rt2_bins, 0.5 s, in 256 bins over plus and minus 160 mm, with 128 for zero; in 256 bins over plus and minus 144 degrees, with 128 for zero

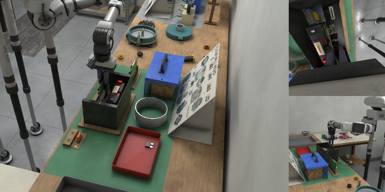R 600 -58 146, 0 0 -100, -97 -22 0, 14. Base. Camera 1191 -964 967, -30 71 -64, 90 44 7

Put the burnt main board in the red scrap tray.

0 137 121 206 129 127 128 255 128 128 128
